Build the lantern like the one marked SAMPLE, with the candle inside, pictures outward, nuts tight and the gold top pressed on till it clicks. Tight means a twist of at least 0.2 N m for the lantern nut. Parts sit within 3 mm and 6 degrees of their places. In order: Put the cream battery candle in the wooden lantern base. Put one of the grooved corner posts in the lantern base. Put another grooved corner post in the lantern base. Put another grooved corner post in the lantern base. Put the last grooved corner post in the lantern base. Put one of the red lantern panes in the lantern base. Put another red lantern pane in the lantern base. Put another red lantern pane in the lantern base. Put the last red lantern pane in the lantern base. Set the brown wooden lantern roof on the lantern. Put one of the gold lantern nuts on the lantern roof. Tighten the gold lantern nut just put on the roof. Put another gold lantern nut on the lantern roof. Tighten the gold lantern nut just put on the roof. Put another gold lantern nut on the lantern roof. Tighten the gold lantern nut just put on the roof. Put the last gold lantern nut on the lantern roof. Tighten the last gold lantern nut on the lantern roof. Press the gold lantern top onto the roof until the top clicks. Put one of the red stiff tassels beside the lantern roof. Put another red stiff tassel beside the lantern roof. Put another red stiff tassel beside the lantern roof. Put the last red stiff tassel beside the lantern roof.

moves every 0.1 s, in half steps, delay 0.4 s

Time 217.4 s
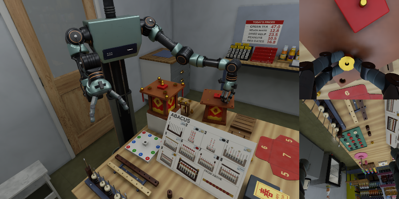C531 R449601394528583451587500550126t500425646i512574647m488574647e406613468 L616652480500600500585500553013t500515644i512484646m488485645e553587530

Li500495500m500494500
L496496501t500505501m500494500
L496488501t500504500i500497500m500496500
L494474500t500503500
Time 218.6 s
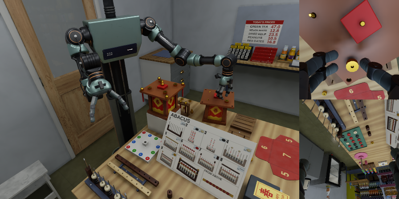C531 R449601394528583451587500550126t500425646i512574647m488574647e406613468 L609645485502600499589498545034t500526645i512475646m488475646e552592539

L404514585497542500500
L412528579496542501500
L416546578494544503500
L426570573494544503500
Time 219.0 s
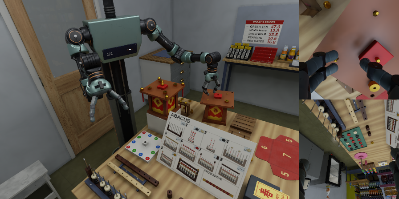C531 R449601394528583451587500550126t500425646i512574647m488574647e406613467 L591644500504600496598497520034t500526645i512475646m488475646e549597566

L438590568496542504500
L449600562496540504500
L453606561496540504500
L460598554497536503500
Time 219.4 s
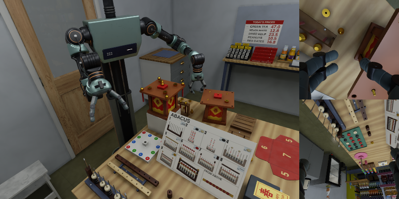C531 R449601394528583451587500550126t500425646i512574647m488574647e406613467 L573652516502600492599497489034t500526645i512475646m488475646e550582594

L467592544497528503500
L479572527499518501500
L486554514500510500500
L494530503500504500500
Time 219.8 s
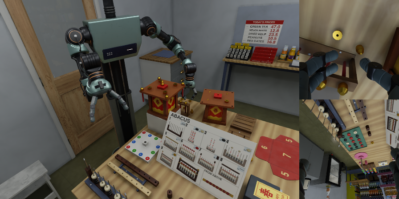C531 R449601394528583451587500550126t500425646i512574647m488574647e406613467 L562674529497599490592499460034t500526645i512475646m488475646e542582603

L499510501
L499500501
hold
hold
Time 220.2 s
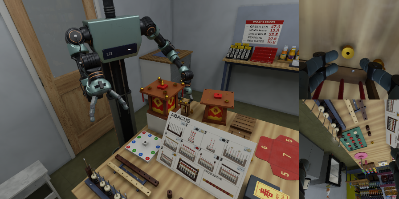C531 R449601394528583451587500550126t500425646i512574647m488574647e406613467 L558688534494599489587500450034t500526645i512475646m488475646e530593603

L499506501
L499520499i500501500
L499530499t500496500i500505500m500504500
L497532500
L497522500i500505500
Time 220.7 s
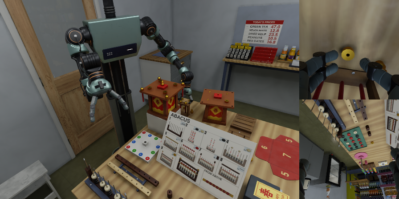C531 R449601394528582451587500550126t500425646i512574647m488574647e406613467 L558689534494599489587500450034t500526645i512475646m488475646e528594603

L497510500t500496500i500505500m500504500
Li500505500
Lt500496500i500505500m500504500
Lt500496500i500505500m500504500
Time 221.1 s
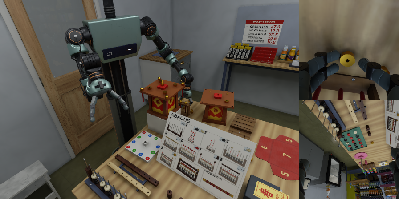C531 R449601394528583451587500550126t500425646i512574647m488574647e406613467 L558694534494599489587500450028t500523645i512478646m488477646e525598600

Li500505500
Lt500501500i500499500m500501500
Lt500497499i500503499m500502500
L500500500500500500500t500492497i500506497m500505498
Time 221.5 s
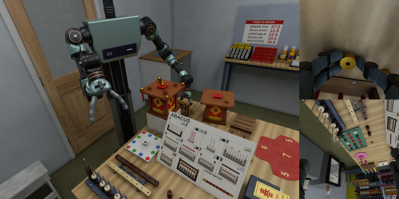C531 R449601394528582451587500550126t500425646i512574647m488574647e406613467 L558696533494599489587500450020t500519645i512483647m488481646e524600599

Lt500489496i500508497m500507498
hold
L499498501i500508498
hold
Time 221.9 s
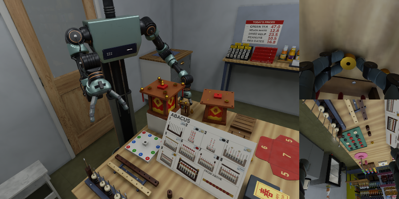C531 R449601394528583451587500550126t500425646i512574647m488574647e406613467 L558696533494599489587500450018t500518645i512484646m488483646e524600599

hold
hold
L500500500
hold
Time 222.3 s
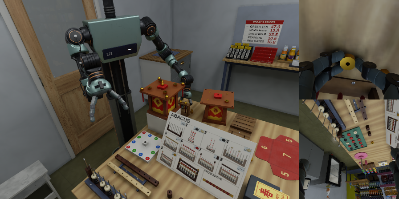C531 R449601394528583451587500550126t500425646i512574647m488574647e406613467 L558696533494599489587500450016t500517645i512485646m488483646e525600599

hold
L500482500
L501458499
L513428493501494499500
L525404483503490500500
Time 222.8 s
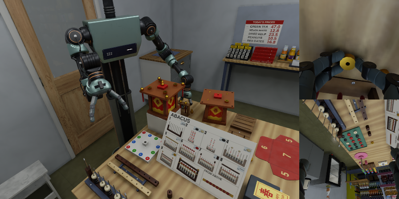C531 R449601394528582451587500550126t500425646i512574647m488574647e406613467 L558696533494599490587500450015t500517645i512485646m488484646e525600599

L537392475503486500500
L544390470503482500500
L548388466504480501500
L551392466504480501500
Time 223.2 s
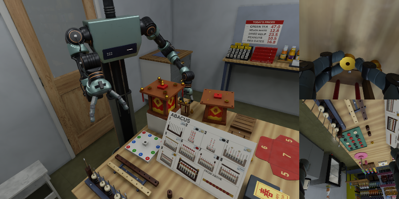C531 R449601394528583451587500550126t500425646i512574647m488574647e406613467 L561685532495599490588500453015t500517645i512485647m488484646e530594602

L558400468503478500500
L565414469501478499500
L582436469500476500500
L600456468497474500500
